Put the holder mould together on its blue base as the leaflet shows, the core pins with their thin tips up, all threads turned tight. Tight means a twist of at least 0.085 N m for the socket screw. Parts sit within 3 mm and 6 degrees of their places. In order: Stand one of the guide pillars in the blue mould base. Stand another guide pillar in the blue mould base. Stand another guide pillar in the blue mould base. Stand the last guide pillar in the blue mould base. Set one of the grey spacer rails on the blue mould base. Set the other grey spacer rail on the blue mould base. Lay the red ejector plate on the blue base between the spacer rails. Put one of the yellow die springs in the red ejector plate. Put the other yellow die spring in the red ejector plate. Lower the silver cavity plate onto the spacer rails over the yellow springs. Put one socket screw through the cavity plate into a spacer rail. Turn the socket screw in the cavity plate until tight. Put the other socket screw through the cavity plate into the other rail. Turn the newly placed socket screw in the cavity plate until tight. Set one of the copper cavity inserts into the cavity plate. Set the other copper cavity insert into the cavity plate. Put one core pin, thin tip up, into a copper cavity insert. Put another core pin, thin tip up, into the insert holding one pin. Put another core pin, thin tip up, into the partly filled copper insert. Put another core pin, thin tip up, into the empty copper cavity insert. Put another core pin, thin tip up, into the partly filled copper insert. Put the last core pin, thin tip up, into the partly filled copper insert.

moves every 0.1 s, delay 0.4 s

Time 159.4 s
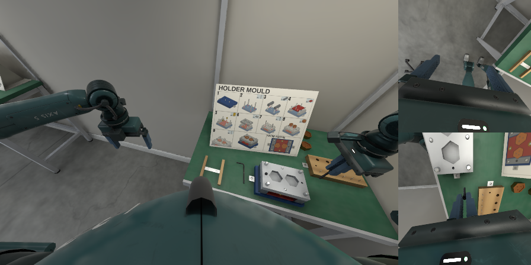C548 R604603298500600501500499600009e635535231 L439602322500600500600500499110e379545278

hold
hold
hold
R501500500
R503501500
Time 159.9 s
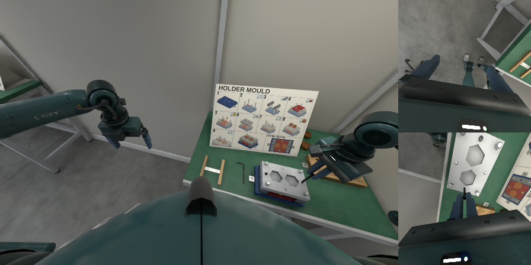C548 R593605296500600501475500597009e635538235 L439602322500600500600500499110e379545278

R505503500
R504505500
R501505500
R500505500
R500505500
R500506500
